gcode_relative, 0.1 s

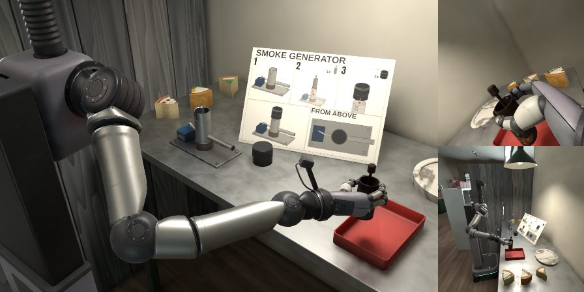R 353 -597 998, 99 1 -15, 1 -100 0, 35, tips 12 15 104, 20 63 105, 6 63 105, -9 36 47. Base. Camera -402 -821 1563, 65 55 -52, 62 -79 -5

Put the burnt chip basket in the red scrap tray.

G91 G1 X-3.8 Y-4.6 Z-0.9 A0.4 B-1.3 C0.2 S20.0
